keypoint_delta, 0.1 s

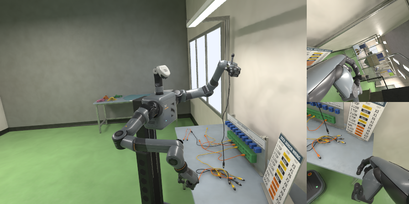R 119 656 890, -23 91 34, 94 30 -15, 12, tips 17 26 108, 26 66 109, 6 44 75, -13 41 67. L 469 103 1234, -82 -9 -57, -52 -33 79, 0, tips 15 -33 107, 25 -55 109, 6 -45 64, -14 -43 57. Base. Camera 849, -2 22 98, 100 9 0

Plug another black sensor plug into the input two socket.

R501500501495498500504501499t499499500i500500500m500499500r500500500 L501500502502501496497498504t504495498i499506496m500500500r500500500 B500500561
